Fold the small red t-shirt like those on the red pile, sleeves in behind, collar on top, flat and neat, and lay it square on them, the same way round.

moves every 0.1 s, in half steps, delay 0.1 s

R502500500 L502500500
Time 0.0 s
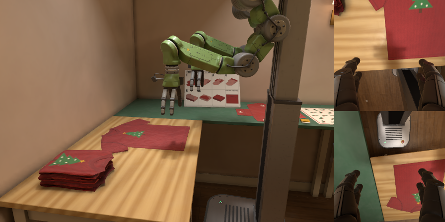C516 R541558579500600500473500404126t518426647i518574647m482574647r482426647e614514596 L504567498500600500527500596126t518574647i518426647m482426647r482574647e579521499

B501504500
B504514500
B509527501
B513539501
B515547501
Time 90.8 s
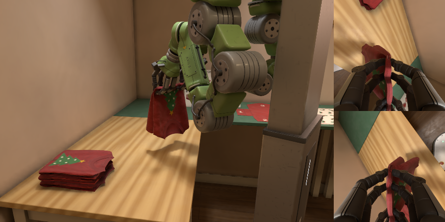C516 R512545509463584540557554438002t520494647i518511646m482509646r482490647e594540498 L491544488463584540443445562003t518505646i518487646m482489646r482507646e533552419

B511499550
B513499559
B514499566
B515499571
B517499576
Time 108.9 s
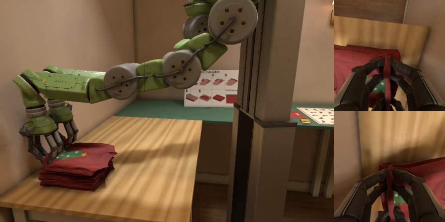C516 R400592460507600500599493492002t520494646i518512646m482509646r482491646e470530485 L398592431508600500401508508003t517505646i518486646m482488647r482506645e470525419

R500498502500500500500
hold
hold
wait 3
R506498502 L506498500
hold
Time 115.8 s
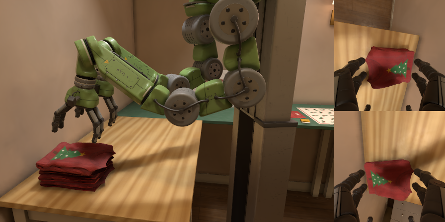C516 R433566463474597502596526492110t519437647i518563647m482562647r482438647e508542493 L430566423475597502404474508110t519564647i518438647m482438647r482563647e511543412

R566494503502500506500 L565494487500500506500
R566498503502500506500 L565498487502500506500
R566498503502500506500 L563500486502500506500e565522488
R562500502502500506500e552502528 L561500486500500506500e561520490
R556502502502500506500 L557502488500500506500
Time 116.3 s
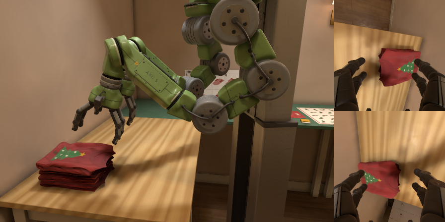C516 R451565464467595502594533492110t519437647i518563647m482562647r482438647e523546499 L447565420468595503406467508110t519564647i518438647m482438647r482563647e529548409

R548502501500500504500 L549502491500500504500
R542502501500500504500 L541504491500500504500
R534502500 L530502494
R526502502502500502500 L524502496500500502500
R516500501 L518500497
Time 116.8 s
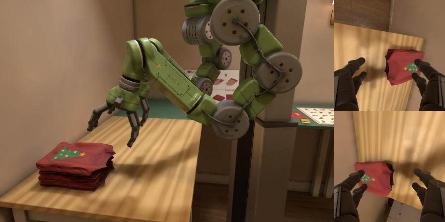C516 R462565464463593503593537493110t519437647i518563647m482562647r482438647e534547507 L459565417463593503407463508110t519564647i518438647m482438647r482563647e544551407

R510500501 L512500497
R506500500
hold
hold
hold
hold
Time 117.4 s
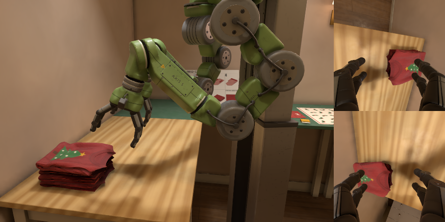C516 R464565464463593503593537493110t519437647i518563647m482562647r482438647e535547507 L460565417463593503407463508110t519564647i518438647m482438647r482563647e546551407

hold
R500500500 L500500502
L498502502
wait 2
L502498500
Lt500492500i500499501m500498501r500494500
Lt500478503m500499501r500484502
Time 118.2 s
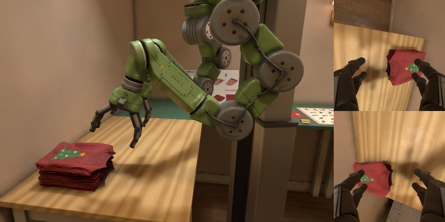C516 R464565464463593503593537493110t519437647i518563647m482562647r482438647e535547507 L460565417463593503407463508110t519564647i518438647m482438647r482563647e545551407

Lt500475503i500499501m500499501r500484502
Lt500476501i500497500m500497500r500484501
Lt500476499i500497500r500486501
Lt500478498i500496500m500496500r500487500
Lt500481498i500496500m500496500r500488501
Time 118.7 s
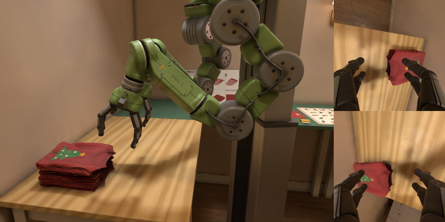C516 R464565464463593503593537493110t519437647i518563647m482562647r482438647e535547507 L460565417463593503407463508082t519532649i518434648m482434648r482543649e545551407

Lt500484498i500496500m500496500r500489500
Lt500489499i500496499m500495499r500489500
Li500496499m500496499r500489499
Lr500489499
Lr500489499
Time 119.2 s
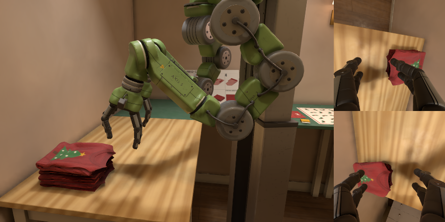C516 R464565464463593503593537493110t519437647i518563647m482562647r482438647e535547507 L460565417463593503407463508065t519508647i518428647m482427647r482525649e545551407

Lr500490499
Rt500508500i500501501m500501501r500507500 Lr500490499
Rt500521503r500516502 Lr500490499
Rt500525503m500501501r500516502 Lr500493499
Rt500525501i500502500m500503500r500515501
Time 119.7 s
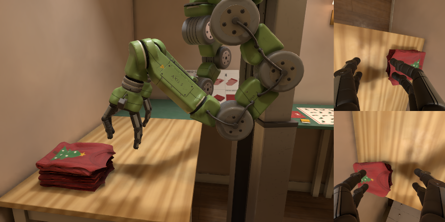C516 R464565464463593503593537493104t519444648i518564647m482564648r482443647e535547507 L460565417463593503407463508065t519508647i518427647m482426647r482512648e545551407

Rt500524499i500503500m500504500r500514501
Rt500523497i500503500m500504500r500513500
Rt500519498i500503500m500504500r500512501
Rt500516498i500504500m500504499r500511500
Ri500504500m500505499r500511500
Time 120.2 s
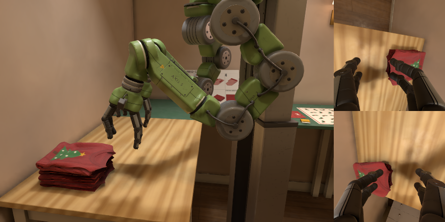C516 R464565464463593503593537493070t519482648i518568648m482569648r482464649e535547507 L460565417463593503407463508065t519508647i518427647m482426647r482508647e545551407

Ri500504499r500511499
Ri500503499r500511499
Rm500501500r500511499
Rr500510499
Ri500501500r500510499
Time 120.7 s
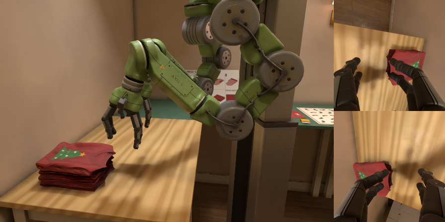C516 R464565464463593503593537493065t519492647i518573647m482574647r482480648e535547507 L460565417463593503407463508065t519508647i518427647m482426647r482508647e545551407

R500498500r500509499 L500500500502498500500
R498498500498502500500
R498500502498504500500r500504499 L498500500502496498500
R496500502496506498500 L496498500502494498500
R494500504496508496500 L494498498502492496500
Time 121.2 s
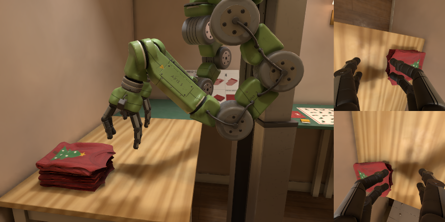C516 R463565464463593503593537491066t519492647i518574647m482574647r482492647e534547507 L459565417464593503407464505065t519508647i518427647m482426647r482508647e544551407

R494500504494510496500 L492498497504490494500
R492500503492512495500 L490500499507486492500
R490500505492516493500 L488500499507484492500
R488500505491520491500e489486491 L488502497507482490500e488494501
R485502507489522491500 L486502497509480489500
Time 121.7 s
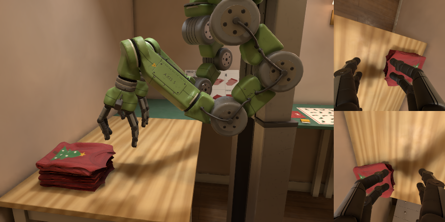C516 R460566465469595501592531477066t519492647i518574647m482574647r482492647e531546504 L456566416469595504405470492065t519508647i518427647m482426647r482508647e539547407

R485502507487522491500 L484502497511476489500
R485504507487524489500 L484504497511476489500
R485504507487524489500 L484504497511476487500
R485504507487526489500 L486504497511474487500
R485506507487526489500 L486506497511474487500
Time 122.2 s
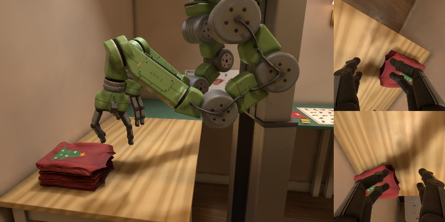C516 R457567467477597496588519457066t519492647i518574647m482574647r482492647e528545503 L453567416478597508406481471065t519508647i518427647m482426647r482508647e534543408

R485508507487526489500 L486506497511474487500
R485508507487526489500 L484506497511472487500e470492498
R485508507485526489500 L486508497513472487500
R487510507485528487500 L486510495513472487500
R487510507485528487500 L486510495513472487500e472494494
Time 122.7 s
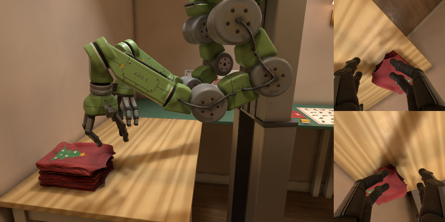C516 R452569468487598487574501433066t519492647i518574647m482574647r482492647e521547501 L448569415490598515417500445065t519508647i518427647m482426647r482508647e525538407

R487512507485528489500 L486512497511472487500
R485514507487528489500 L484514497511474485500
R485514507487528489500 L484514497513474485500
R485516509485528487500 L486516495513472487500
R487516507485528489500e499490508 L486516497511472487500e490500495
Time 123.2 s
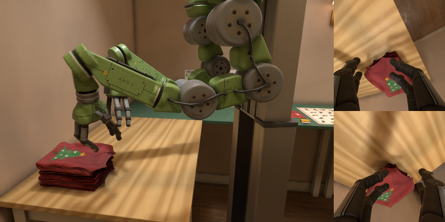C516 R448573469493597477555485418066t519492647i518574647m482574647r482492647e517550501 L444573414498597524432516428065t519508647i518427647m482426647r482508647e519536405

R487518507487526489500e499494508 L486516497511472487500
R487520507487526489500 L486518497511474487500
R487522507487526489500 L486522495511474487500
R485520507487526491500 L484520495511474489500
R485522507487524491500 L486522497511476489500
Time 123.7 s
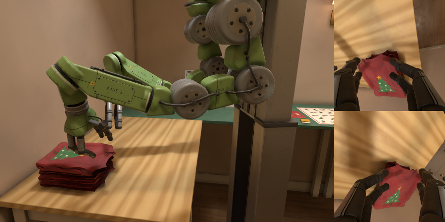C516 R444578471497594466531468410066t519492647i518574647m482574647r482492647e515552503 L440578413503594534456532416065t519508647i518427647m482426647r482508647e513535403

R487524509487524489500 L486522497511476489500
R487524507487524489500 L488524495511476489500
R487526507489522491500 L488526495509478489500
R487526507488520493500 L486528497509480491500
R487528507490520493500 L486528497509480491500
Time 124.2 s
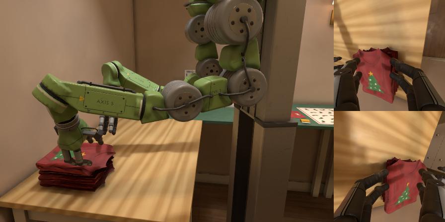C516 R440585472498590456507456411066t519492647i518574647m482574647r482492647e513557505 L436585412505589544480544413065t519508647i518427647m482426647r482508647e508536400

R487530507490518493500 L488528495507482492500
R489528507494512496500 L488526497504488496500
R492524505 L490524499
R492520503 L492520499
R494520504500500500500 L492518497500500500500
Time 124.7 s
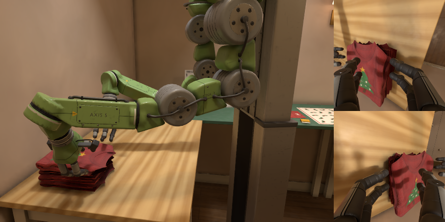C516 R436592474496587450493450414066t519492647i518574647m482574647r482492647e513560506 L432592412504587550493550414065t519508647i518427647m482426647r482508647e505538398

R494516504 L494516498
R496512502 L496512500
R498508502 L498508500
hold
R502500502 L502500500
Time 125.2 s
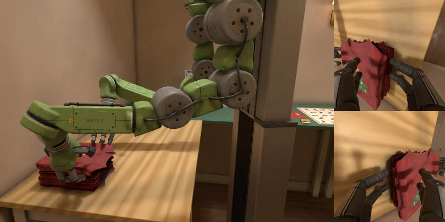C516 R435597474496587450493450414066t519492647i518574647m482574647r482492647e512561506 L430596411504586550493550414065t519508647i518427647m482426647r482508647e503539398

hold
hold
hold
R502500498 L502500504
R500500494 L499502508
R501500492 L499502510
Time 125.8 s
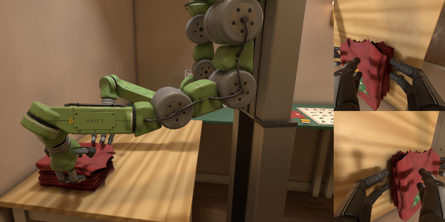C516 R435597474496587450493450414066t519492647i518574647m482574647r482492647e512561506 L430597412504587550493550414065t519508647i518427647m482426647r482508647e503540398

R501502492 L499502510
R503502492 L499502508
R502500494 L499500508
R500500494 L501500508
R501500492 L503500508
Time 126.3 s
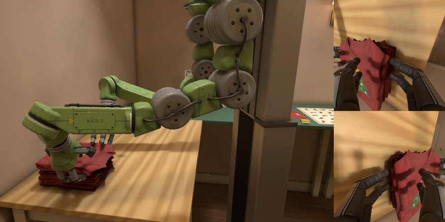C516 R434598472496587450493450414066t519492647i518574647m482574647r482492647e512561505 L429598414504587550493550414065t519508647i518427647m482426647r482508647e502540399

R501498492 L503498508
R501498492 L501498508
R501498492 L501498508
R503498492 L503498508
R502498494 L503498508
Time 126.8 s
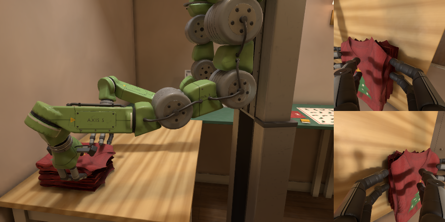C516 R434598470496587450493450414066t519492647i518574647m482574647r482492647e512561505 L429598416504587550493550414065t519508647i518427647m482426647r482508647e503540400

R502498494 L503498508
R501498492 L501498508
R501498492 L501498508
R501500492 L501498508
R501500492 L503500508
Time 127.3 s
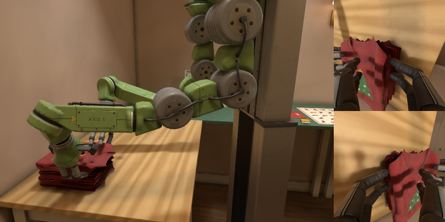C516 R434597468496587450493450414066t519492647i518574647m482574647r482492647e511561504 L429598418504587550493550414065t519508647i518427647m482426647r482508647e503540400

R500498494 L503500508
R502498494 L503498508
R503498492 L503498508
R503500492 L503498508r500499499
R501498492 L503500508r500498499
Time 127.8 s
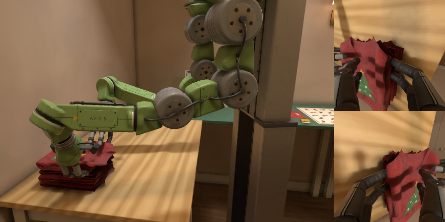C516 R434597466496587450493450414067t519491647i518574647m482574647r482492647e511561504 L430597420504587550493550414066t519508647i518427647m482426647r482509647e503541401

R501498492 L503500510r500496498
R501500490 L503502512t500499499r500493498
R501500488 L503502514t499497498r500490497
Lt499495497r500488496
Lt499493497
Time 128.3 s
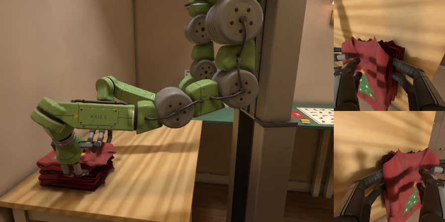C516 R434597465496587451493451413071t519487648i518574647m482574647r482488648e511561503 L430597421504587549493549413067t518510647i518427647m482426647r482512648e504540402

Lt500492498r500486495
hold
Lt501500501r500495498
Lr500495498
Lt502502501r500494497
Lr500491497
R502500494 Lr500489496
